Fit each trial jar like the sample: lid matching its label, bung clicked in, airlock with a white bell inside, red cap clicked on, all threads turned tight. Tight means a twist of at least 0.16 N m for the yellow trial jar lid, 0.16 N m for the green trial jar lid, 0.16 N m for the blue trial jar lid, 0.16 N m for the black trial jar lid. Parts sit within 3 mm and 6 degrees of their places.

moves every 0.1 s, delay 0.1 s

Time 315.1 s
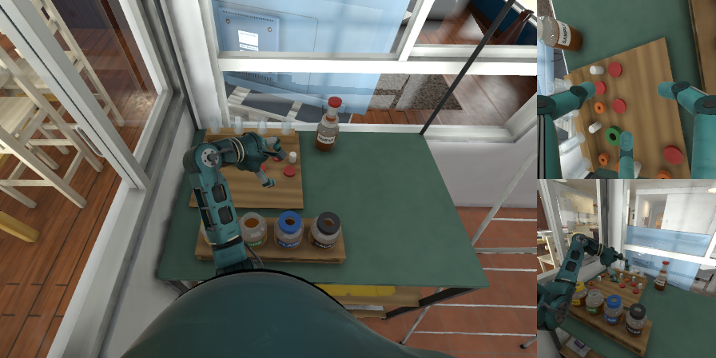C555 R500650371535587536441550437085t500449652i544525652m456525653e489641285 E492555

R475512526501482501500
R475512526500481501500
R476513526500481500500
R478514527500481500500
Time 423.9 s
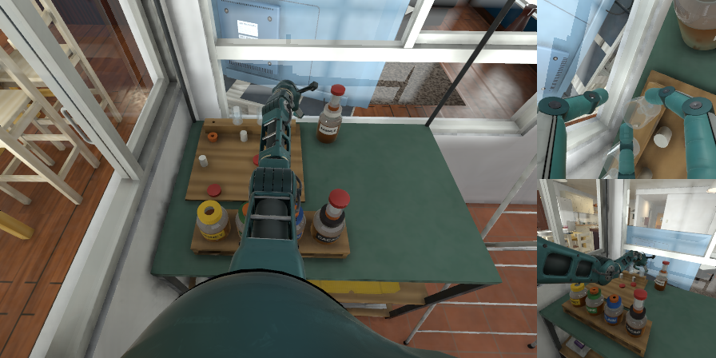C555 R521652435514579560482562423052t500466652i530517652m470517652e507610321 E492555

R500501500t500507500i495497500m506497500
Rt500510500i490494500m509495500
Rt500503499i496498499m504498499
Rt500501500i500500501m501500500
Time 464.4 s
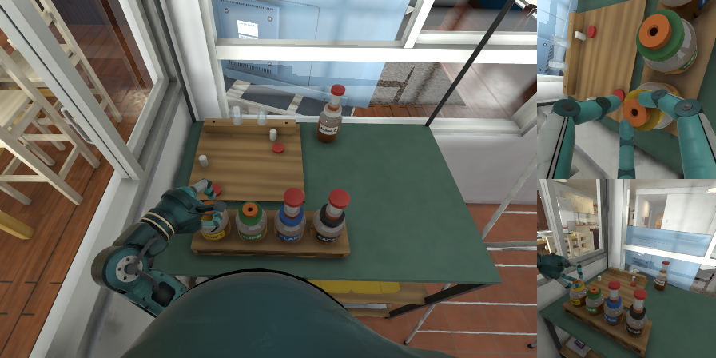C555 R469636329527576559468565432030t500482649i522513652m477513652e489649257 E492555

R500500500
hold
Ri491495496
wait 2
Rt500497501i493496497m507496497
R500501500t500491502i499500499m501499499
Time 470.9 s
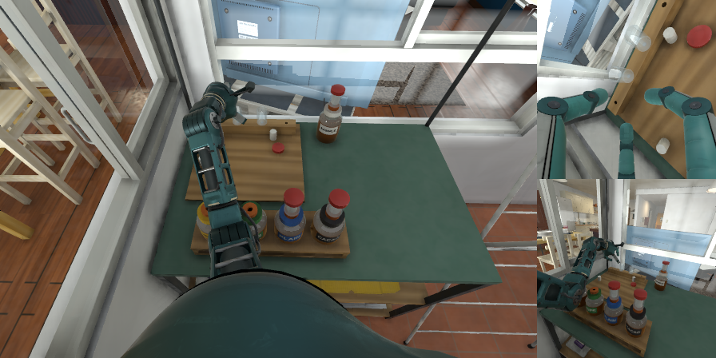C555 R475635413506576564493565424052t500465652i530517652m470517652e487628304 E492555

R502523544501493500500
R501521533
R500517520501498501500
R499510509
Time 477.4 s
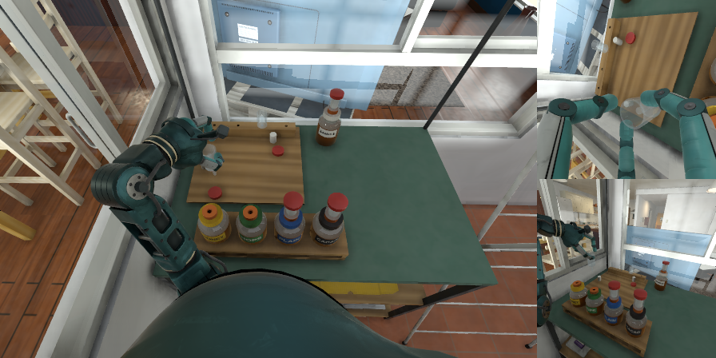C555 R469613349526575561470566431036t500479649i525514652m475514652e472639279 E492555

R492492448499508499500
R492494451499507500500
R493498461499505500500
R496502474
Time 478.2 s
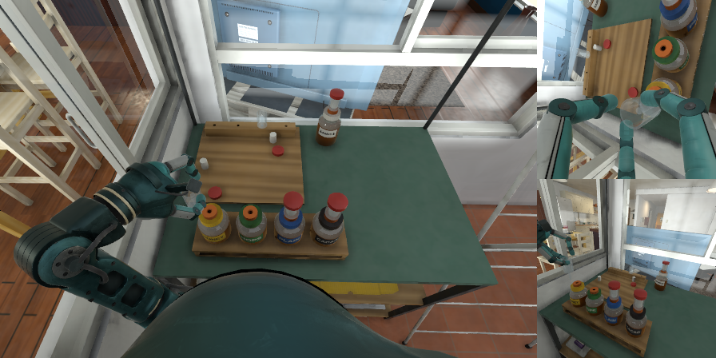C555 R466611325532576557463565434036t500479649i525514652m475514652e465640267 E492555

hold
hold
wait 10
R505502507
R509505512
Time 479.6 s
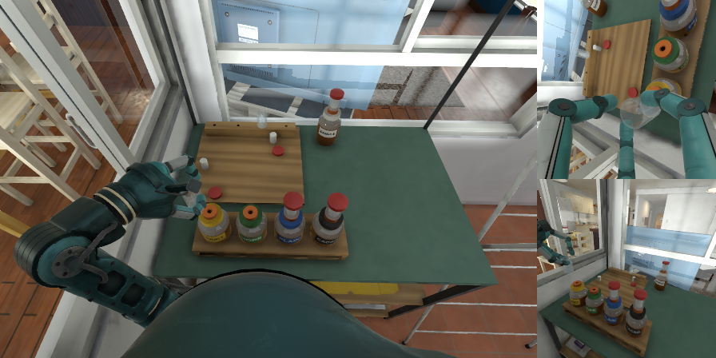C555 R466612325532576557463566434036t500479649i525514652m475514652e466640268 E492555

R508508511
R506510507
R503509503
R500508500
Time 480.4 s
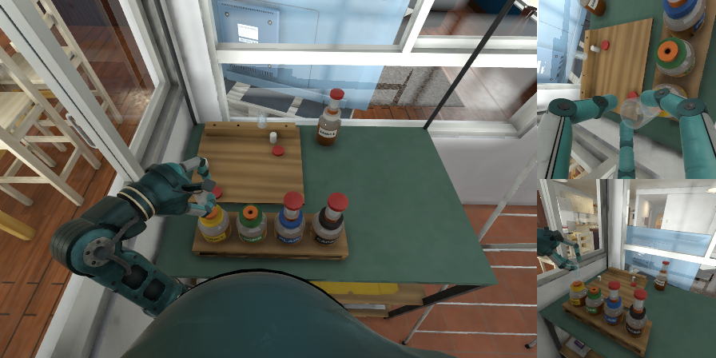C555 R469619329532576557463566434036t500479649i525514652m475514652e475644266 E492555

R500519500
R500517500
R500510500
hold
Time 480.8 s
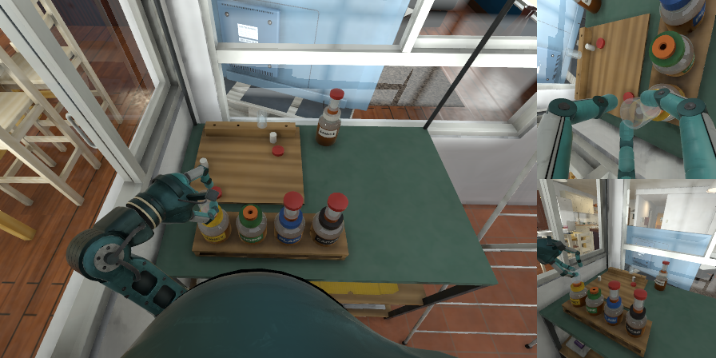C555 R469627329532575557463566434035t500479649i525514652m476514652e480646263 E492555

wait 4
R500501500t500498501i491495497m508495497
R500502500t500493502i498499499m502499499
Rt500487503i504502501m495503501
Rt500488502i506504501m494504501
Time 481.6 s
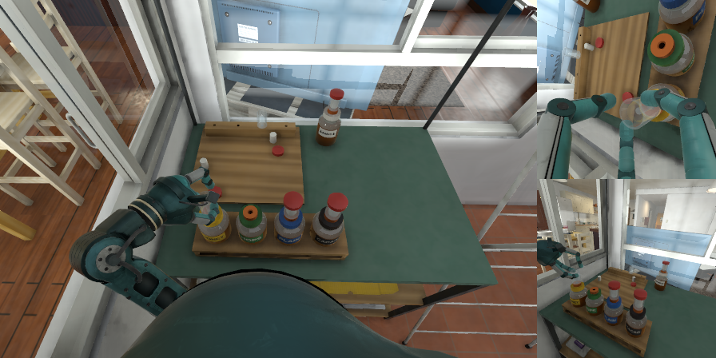C555 R469627329532575557463566434041t500472651i526515652m474515652e480646263 E492555

Rt500492501i507504501m493504501
Ri504502500m496502500
hold
hold
R500488500
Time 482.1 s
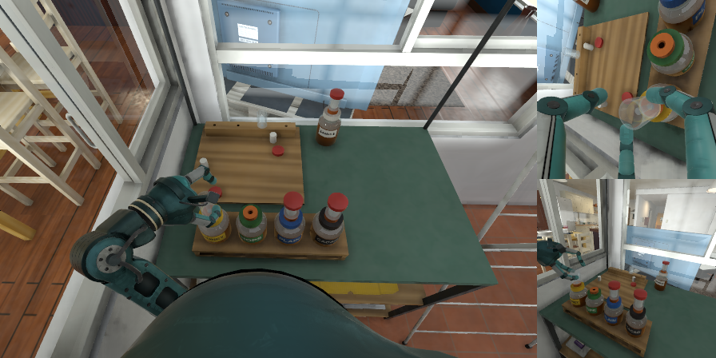C555 R469627329532576557463566434056t500464652i531518653m468518652e480646263 E492555

R500476501
R500467503m501500500
R502462506499499500500
R504459515
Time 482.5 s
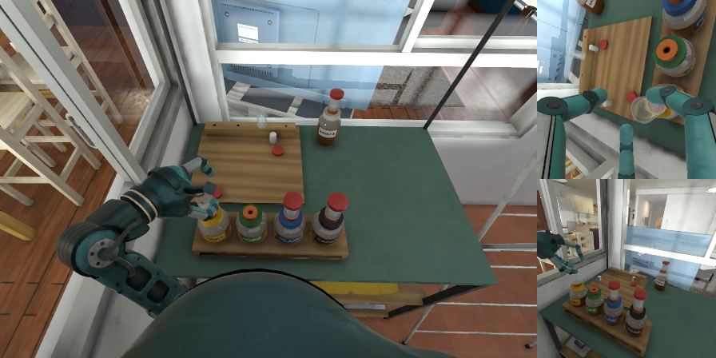C555 R469616330532576557464565434055t500464652i531518652m469518652e469641270 E492555

R507460525499498501500
R511468535499498501500
R513478542499498501500
R515489546499497501500
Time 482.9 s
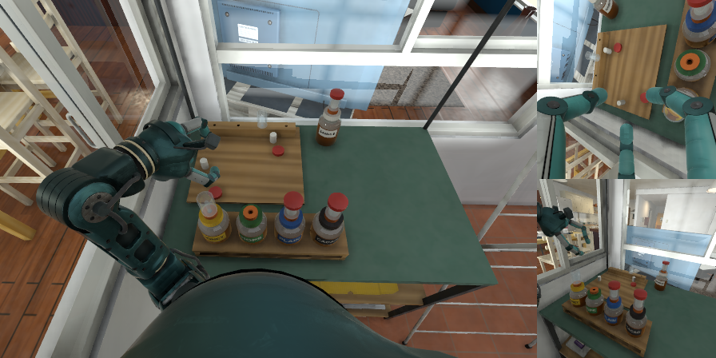C555 R473601343529577556465563431055t500464652i531518652m469518652e463630288 E492555

R517499547499497500500
R518508546499498501500
R517515545500498501500
R517521543500498501500
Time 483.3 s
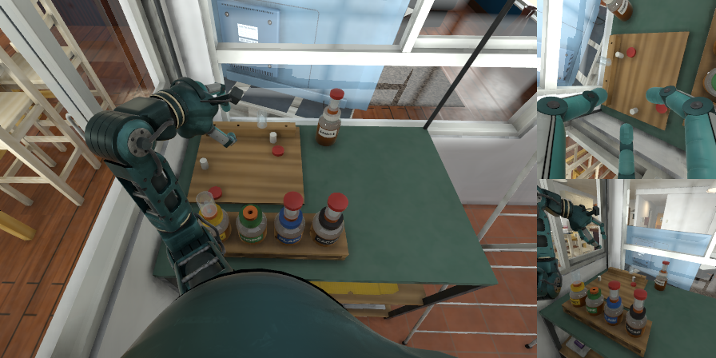C555 R480601363527579555466561428055t500464652i531518652m469518652e473628299 E492555

R518526542500498501500
R518529539500498501500
R517532537500497501500
R517535535499498501500
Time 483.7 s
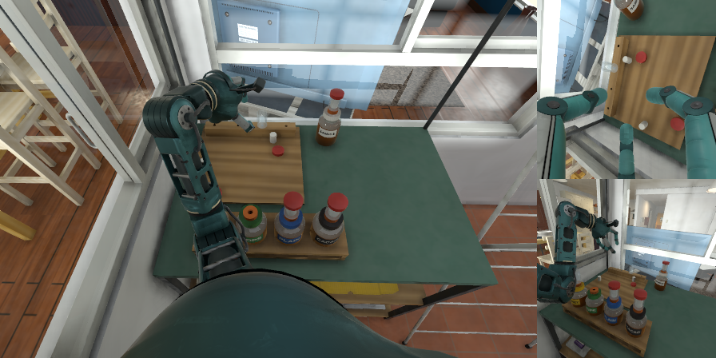C555 R488612381525580554468560427055t500464652i531518652m469518652e483630301 E492555

R517537533499498501500
R516538531
R515540530500498501500
R515541529
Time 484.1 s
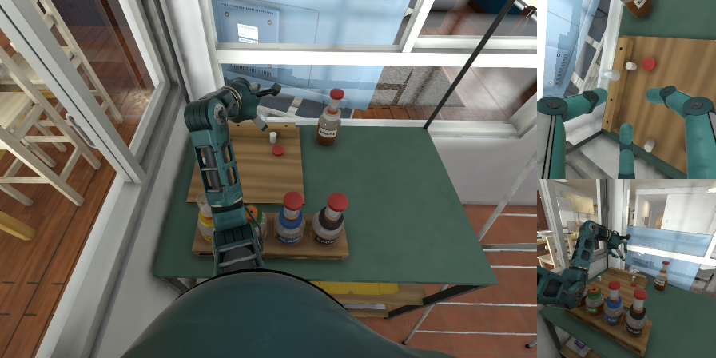C555 R495627396523581553469558425055t500464652i531518652m469518652e490631301 E492555

R515542528
R513543527500499500500
R512544526
R512544526500499501500
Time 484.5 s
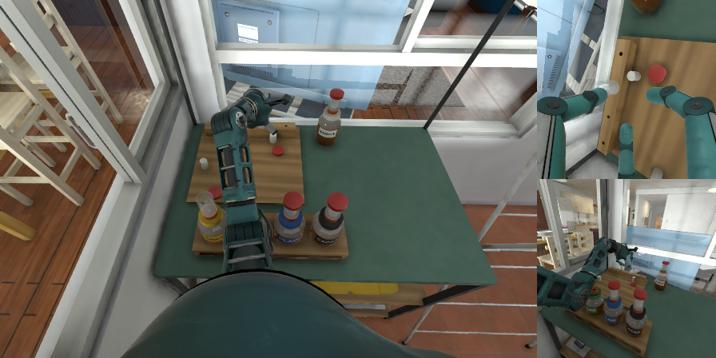C555 R502645409522582553470557424055t500464652i531518652m469518652e494630304 E492555

R511542525
R508535519
R505525513501499500500
R501513506
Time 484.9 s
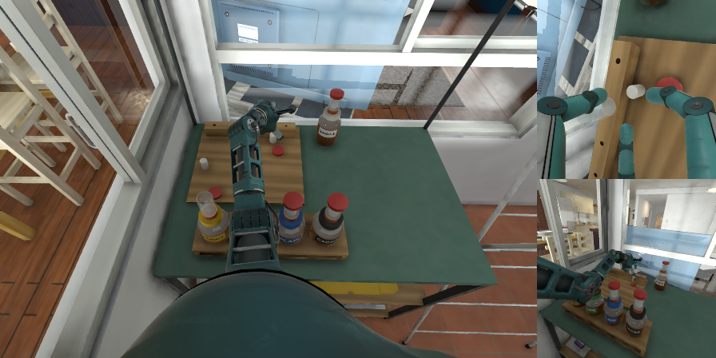C555 R507661418521582553470557423055t500464652i531518652m469518652e497625309 E492555

hold
hold
hold
hold
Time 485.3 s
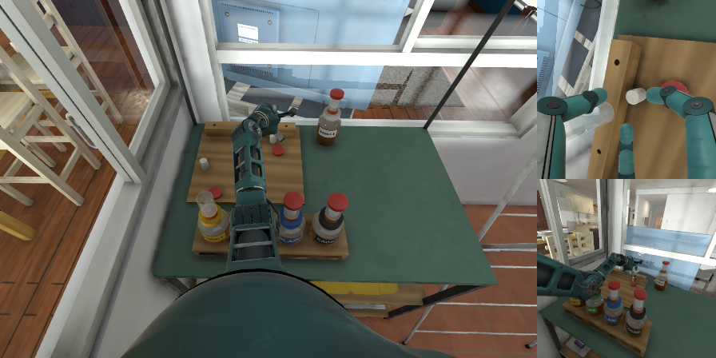C555 R507663419521582553470557424055t500464652i531518652m469518652e497625309 E492555

hold
R502511506t500505500i496497500m504498500
R504520512
R505520513t500505500m504498500
R504515511t500505500i496497500m504498500
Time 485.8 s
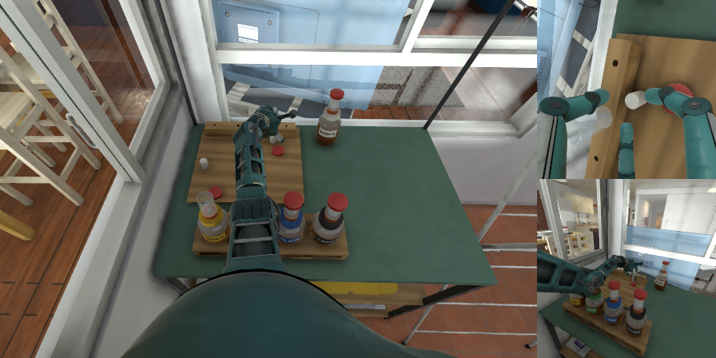C555 R508668423521582553471557424048t500469652i528516652m472516652e497619315 E492555

R502508506t500501500i499499500m501500500
Rt500504499i495497499m505497499
Rt500501500i498499500m501499500
Rt500502499i497498499m502499499
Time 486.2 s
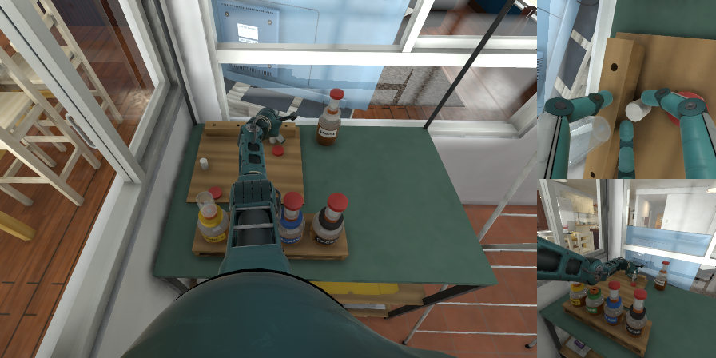C555 R509671425521582553471557424040t500472652i525514652m475514652e497615318 E492555

Rt500501501i499500501m500500501
R500501500t500506501i495497501m505497501
Rt500510501i491495501m509495501
Rt500502499i498499499m502499499
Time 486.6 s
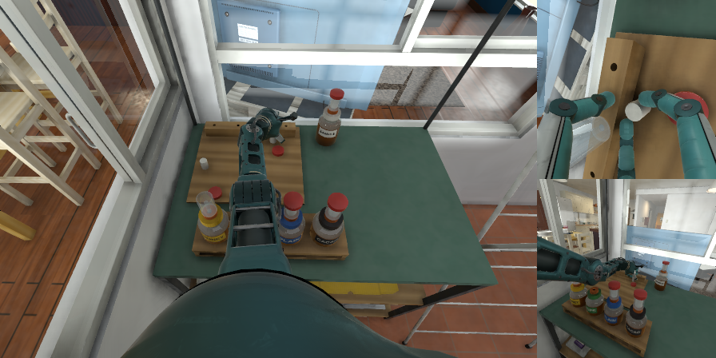C555 R509672425521582553471557424029t500478653i520512653m479512653e497615317 E492555

R500500500t500505498i492496497m507496497
Rt500504498i492495496m507496496
hold
hold
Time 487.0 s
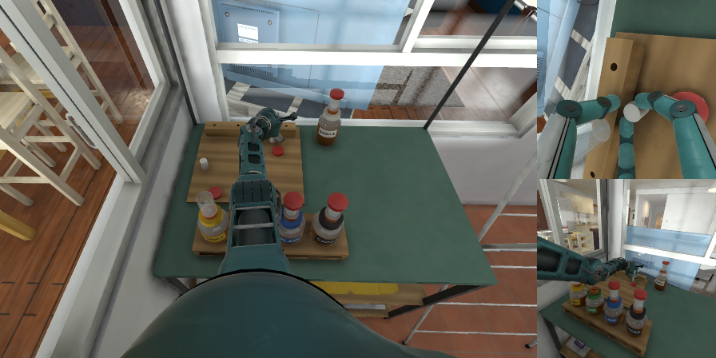C555 R509672425521582553470557424023t500484651i518510652m481511652e497615318 E492555

hold
R500495500
R500489500
R500477499
R500465498500501500500
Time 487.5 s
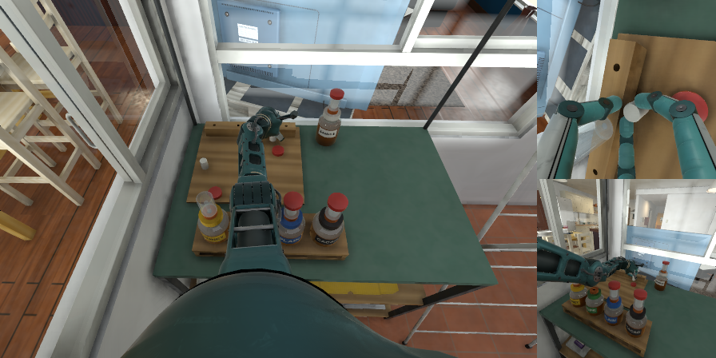C555 R509668425521582553470557424023t500484651i518510652m481511652e497618315 E492555

R498455496
R496448493500502500500
R494447488499502500500
R493448484499502500500
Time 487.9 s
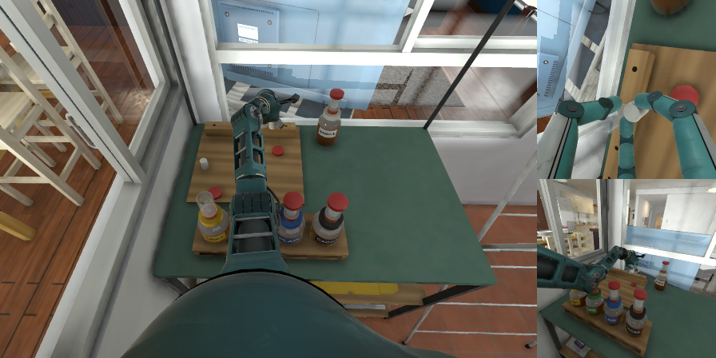C555 R508648422522582553468557424022t500484651i518510652m481511652e496621313 E492555

R491450479500502499500
R488453474500503499500
R486458469499503500500
R484462465499503500500
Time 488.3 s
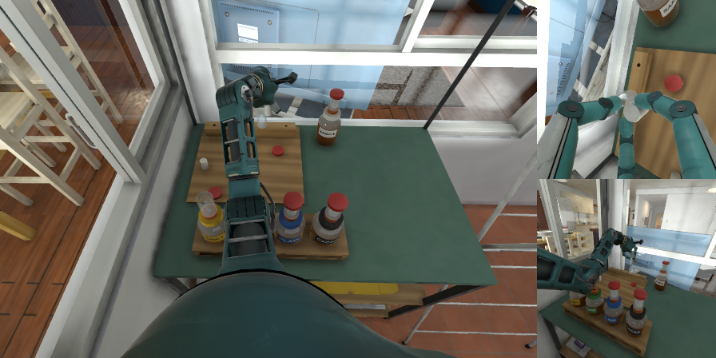C555 R503626412524582553466558425022t500484651i518510652m481511652e492622311 E492555

R482468460
R481473457499502500500
R480478454499503500500
R479482452
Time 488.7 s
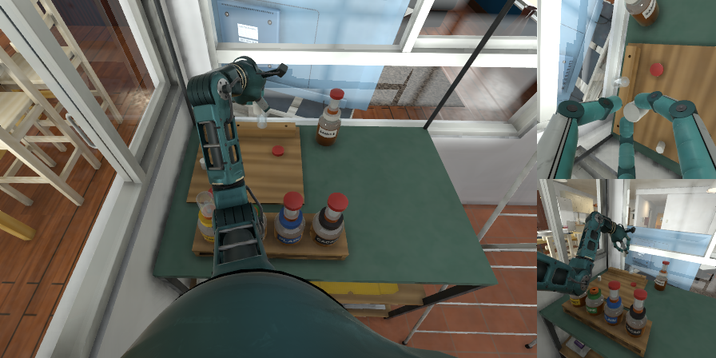C555 R495613394525582552465557426022t500484651i518510652m481511652e486625307 E492555

R479486451500503500500
R479490451
R478494450499503500500
R478497450
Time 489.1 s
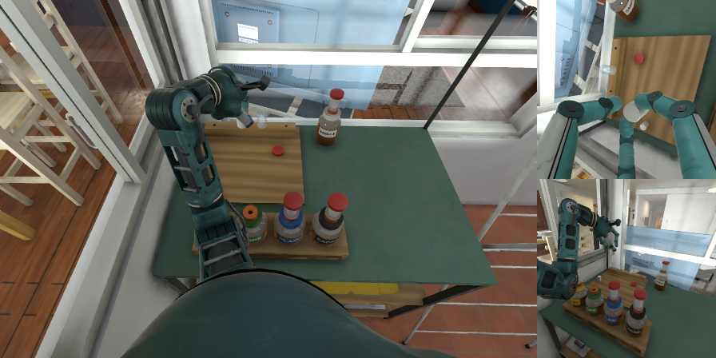C555 R486607372526582552463558427022t500484651i518510652m481511652e477628300 E492555

R477498450
R477500449499502500500
R478502449
R478505449499502499500
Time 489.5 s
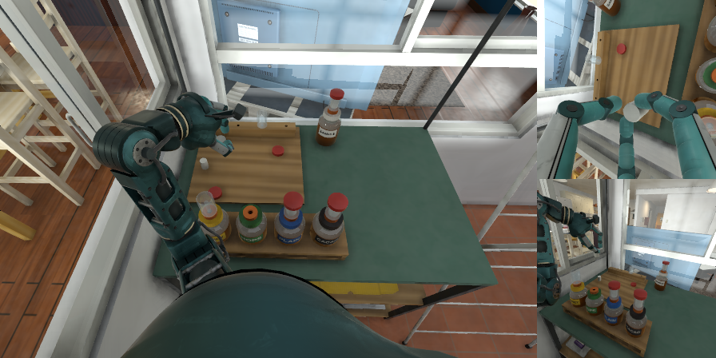C555 R476607350526582551462557428022t500484651i518510652m481511652e467632288 E492555

R478507450
R479508452499502500500
R484509463
R490509476
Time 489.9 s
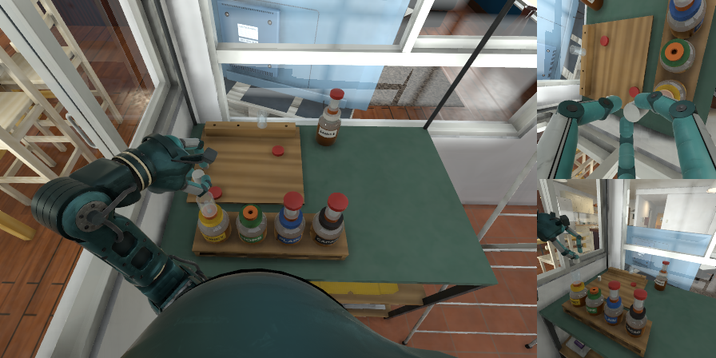C555 R467610328527582550461557428022t500484651i518510652m481511652e462636274 E492555

R496506488
R499502497
hold
hold
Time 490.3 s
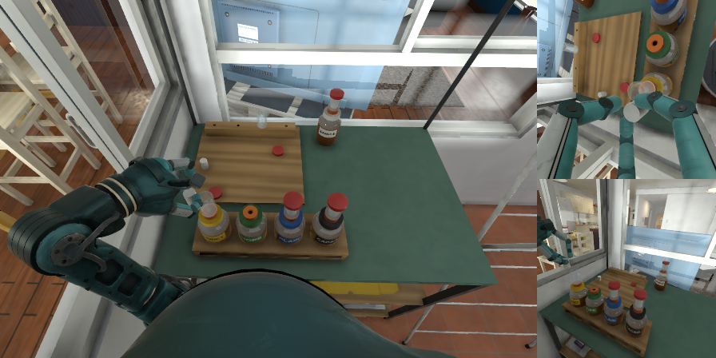C555 R465612324528582550460557428022t500484651i518510652m481511652e462637271 E492555

hold
hold
hold
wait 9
R506501507
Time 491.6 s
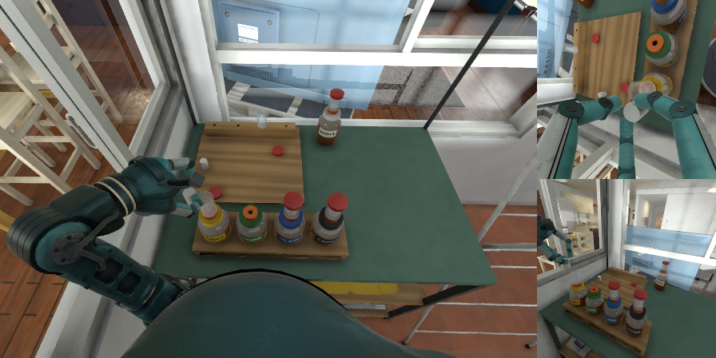C555 R465612324528582550460557428022t500484651i518510652m481511652e462636271 E492555

R512504514499500501500
R512507513
R508508509
R504508504500500501500
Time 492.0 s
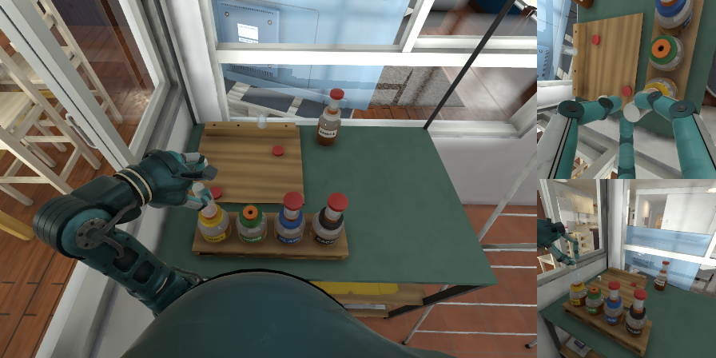C555 R469615329527583549460556427022t500484651i518510652m481511652e466638274 E492555

R501508500
R500510499
R499512500
R500512500
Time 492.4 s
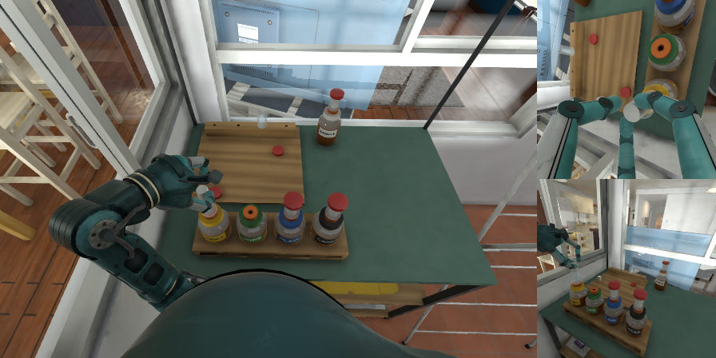C555 R470619329526583549459555427022t500484651i518510652m481511652e470640272 E492555

R500510500
R500506500
hold
hold
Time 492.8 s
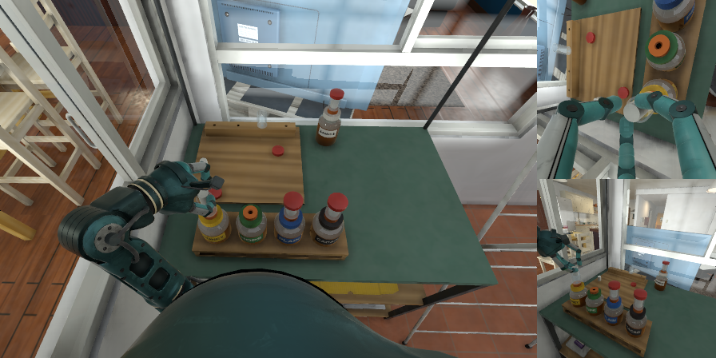C555 R470622329526583549459555427022t500484651i518510652m481511652e472642270 E492555

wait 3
R500499500t500499500i495497498m506497498
Rt500494501i500500499m501499499
R500499500t500489502i505503500m496502500
Rt500489501i506504500m495503500
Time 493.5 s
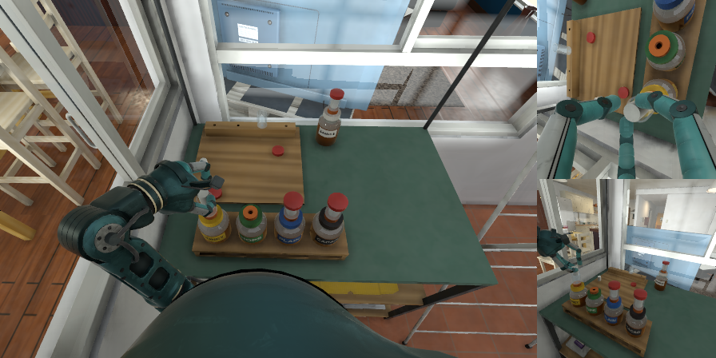C555 R470622329526583549459555427028t500479652i520511652m480512652e472642270 E492555

Ri506504500m495503500
Rt500497500i503502500
Rm499501500
hold
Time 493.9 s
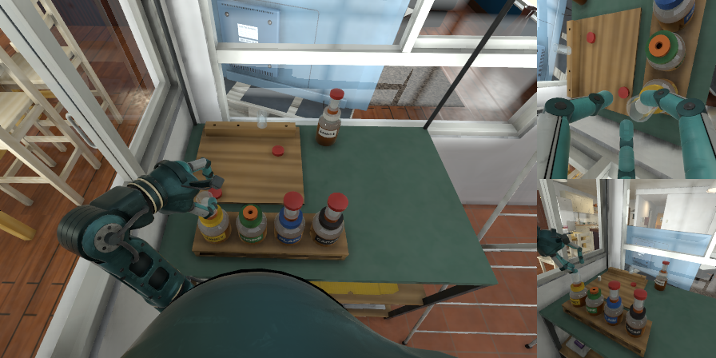C555 R470621329526583549459555427040t500472652i525514652m475514652e472642271 E492555

hold
hold
R500493500t500496500i503502500m497502500
R500485500t500491500i508504500m492504500
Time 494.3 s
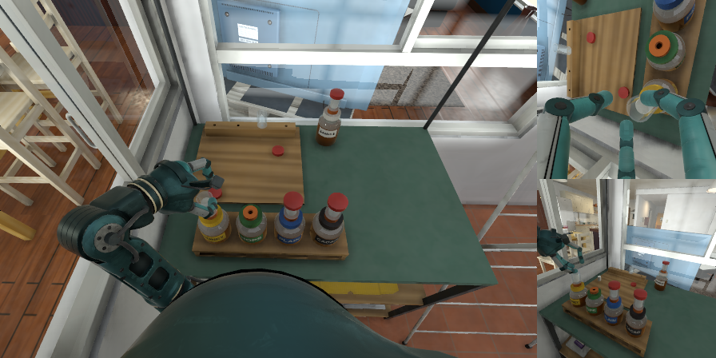C555 R469620329526583549459555427042t500471652i525515652m475515652e471641271 E492555

R501472503t500491500i508505500m492505500
R502462508499501500500
R502467512499502500500
R502483509t500499500
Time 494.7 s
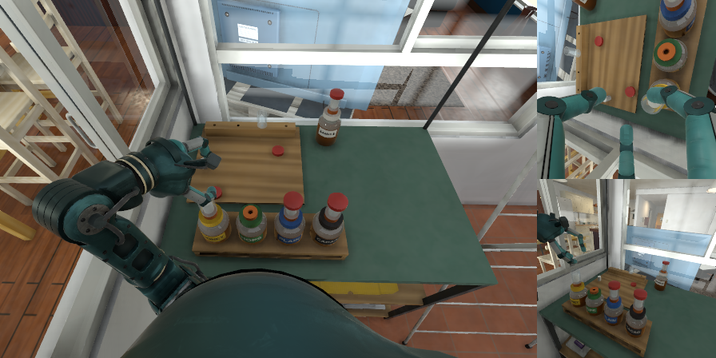C555 R470607332527584548458555427059t500462652i533519652m467519652e461632281 E492555

hold
hold
hold
hold
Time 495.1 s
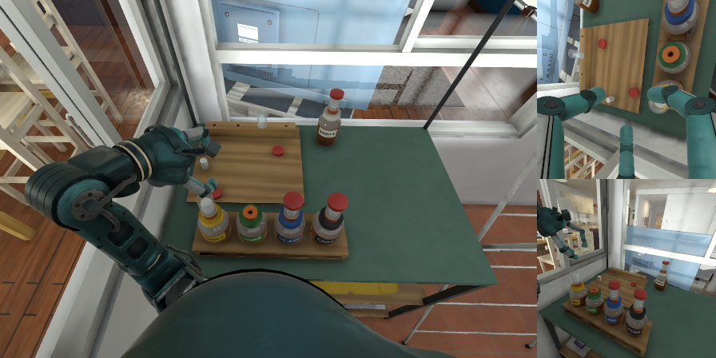C555 R470606333527584547458555428060t500462652i533519652m467519652e460631283 E492555

R499499502501500500500
R499498502
hold
hold
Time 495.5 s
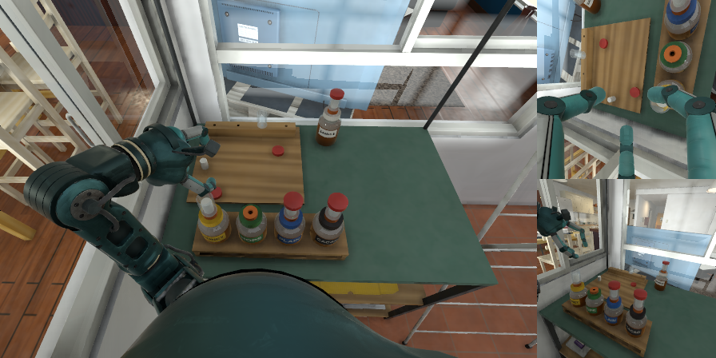C555 R470605333527583548458555428060t500462652i533519652m467519652e460631283 E492555

hold
R503503513498499501500
R508508527497497502500
R515516537495496503500
R520522542494497503500
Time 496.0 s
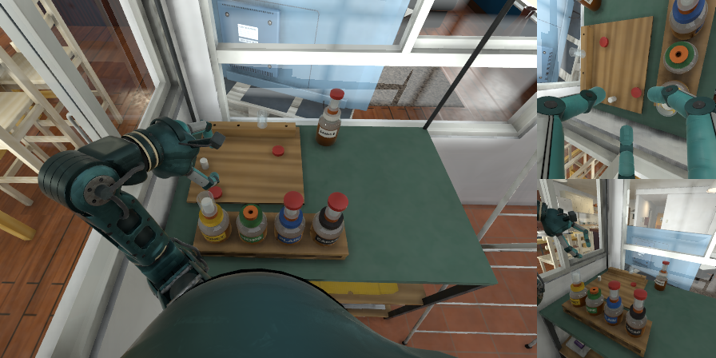C555 R472608341524585546459552425060t500462652i533519652m467519652e466631289 E492555

R523526541494497503500
R523529539495497503500
R523530538495498503500
R524531538495499503500
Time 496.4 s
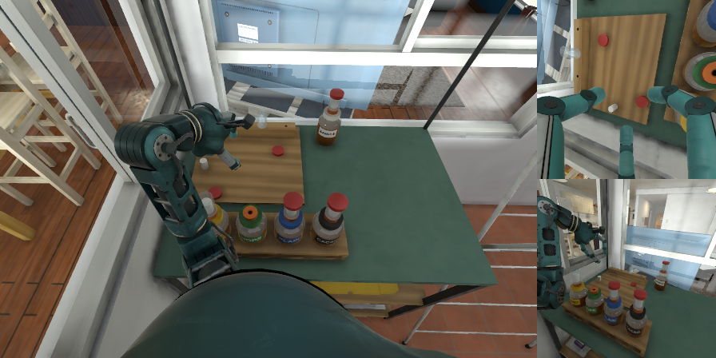C555 R482620359519590538460543419060t500462652i533519652m467519652e480633295 E492555

R524531539496500503500
R523531539496500503500
R522531538497501503500
R522531538498502502500
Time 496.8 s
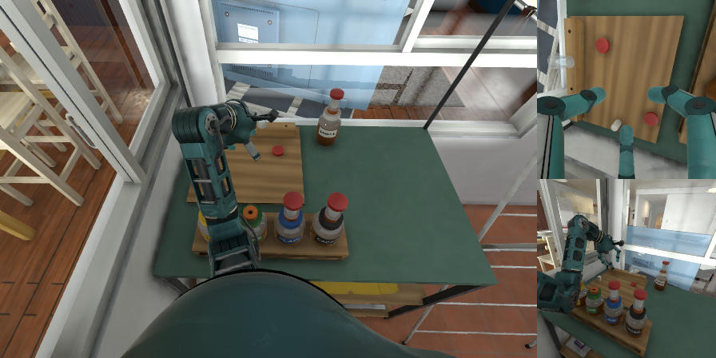C555 R492633375516594530458534416060t500462652i533519652m467519652e489632299 E492555

R522532538499503501500
R522532538501503500500
R522533537502504499500
R522534535503506499500
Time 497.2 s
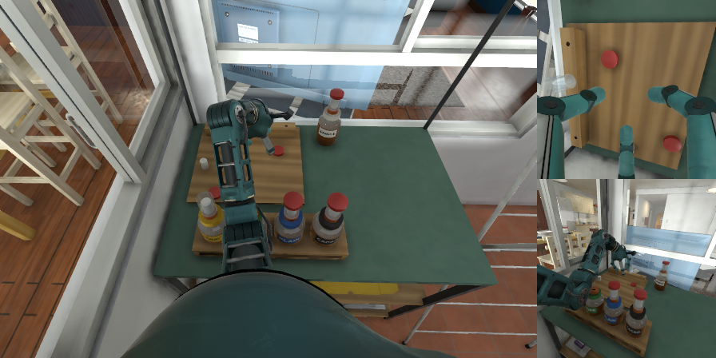C555 R502648392516595527454532417060t500462652i533519652m467519652e494629305 E492555

R521536533505507497500
R519537530507508496500
R514531522507507496500
R509522514506505496500
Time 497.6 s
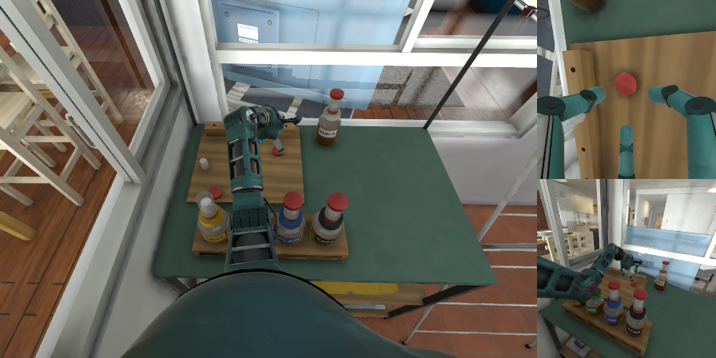C555 R510663405523592531446538425060t500462652i533519652m467519652e496624310 E492555

R504512507504502497500
hold
hold
hold
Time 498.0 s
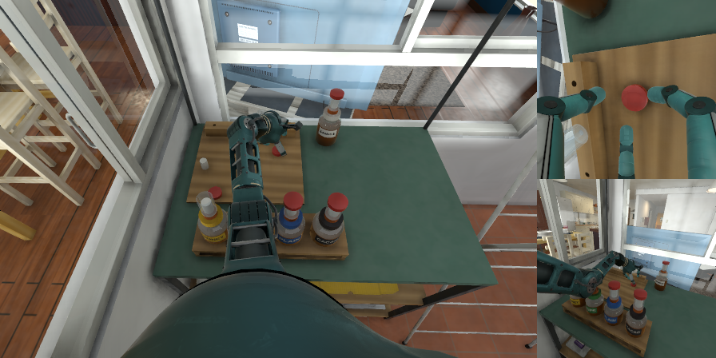C555 R512668408527590534446543428060t500462652i533519652m467519652e495624310 E492555

R502510505501500500500
R505519509
R506520509
R505516508
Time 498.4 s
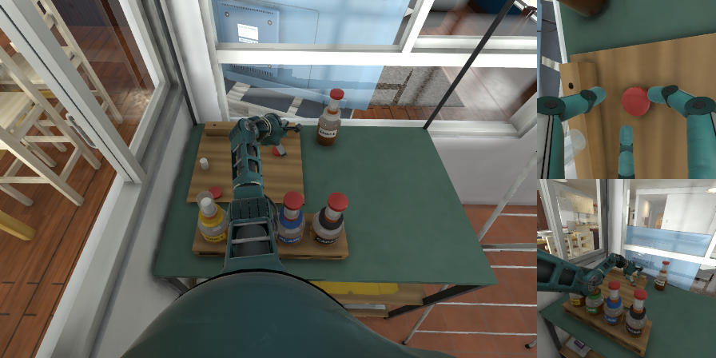C555 R514673411527590535446544428060t500462652i533519652m467519652e496620313 E492555

R503509504
hold
hold
hold
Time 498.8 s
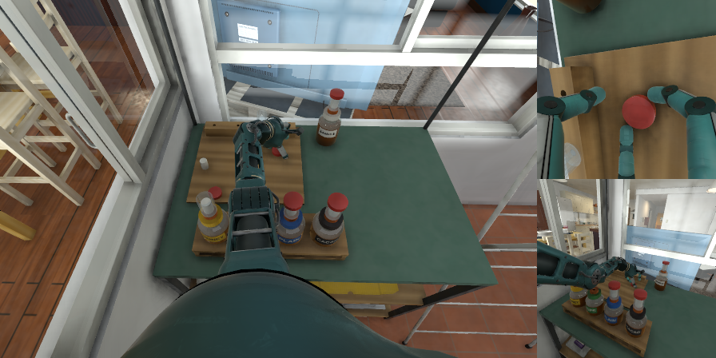C555 R515676412527590535446544428060t500462652i533519652m467519652e496618315 E492555

R500501500t500502500i498499500m502499500
R500502500t500508500i493496500m507496500
Rt500503500i499499500m501499500
Rt500504499i494497499m505497499
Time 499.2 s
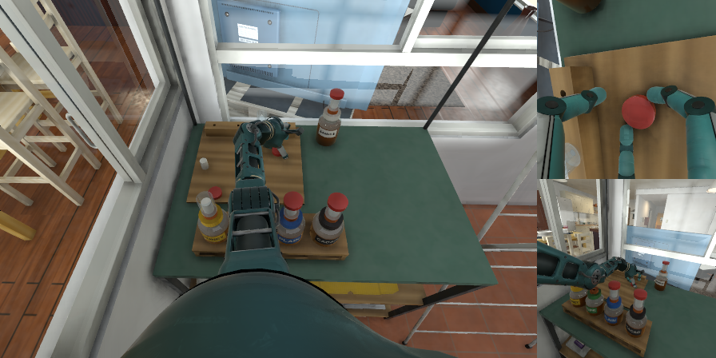C555 R515677412527590535446544428052t500466652i530517652m470517652e496618315 E492555

Rt500505498i492495497m508495497
Rm508495498
Rt500505499i492496498m508496498
R500499500t500502500
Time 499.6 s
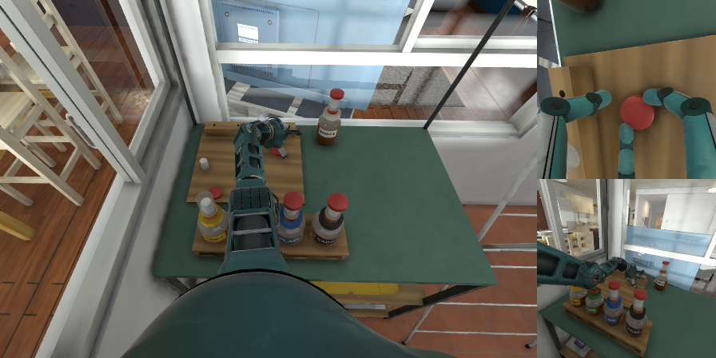C555 R515677412527590535446544428046t500471651i528516652m472516652e496618315 E492555

R500495500
R500489499
R500478498
R498468496500499500500
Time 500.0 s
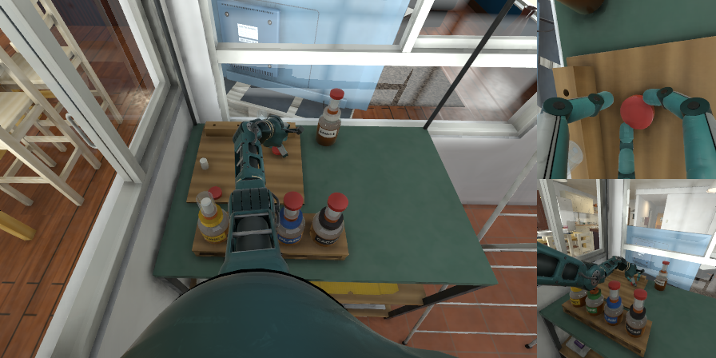C555 R515673412527590535446544428045t500473651i528516652m472516652e496620313 E492555

R495460491500498500500
R491456484500498500500
R487456478500498500500
R485459473499498500500
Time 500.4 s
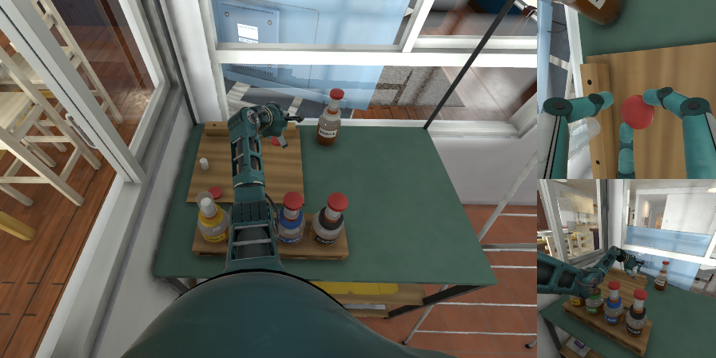C555 R512655407525590536448544427045t500473651i528516652m472516652e495626308 E492555

R483464469499498500500
R481467467499498500500
R480470464499498500500
R478473462499498500500
